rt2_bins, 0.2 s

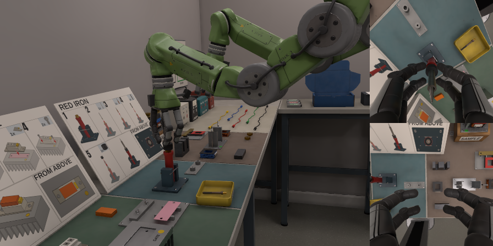R 511 -195 235, 30 0 -96, 0 -100 0, 45, tips 18 -31 130, 18 31 131, -18 30 131, -18 -30 130. L 561 54 145, 0 0 -100, -79 61 0, 20, tips 18 18 146, 18 -18 147, -18 -18 147, -18 18 147. Base. Camera 211 882 382, 33 -92 -21, -95 -32 -6

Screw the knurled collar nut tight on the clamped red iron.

0 128 128 128 128 128 128 163 128 128 128 128 128 128 128 128 128 128 128 128 128 129 125 128 128 189 213 128 128 128 128 128 128 128 128 128 128 128 128 128 128 128
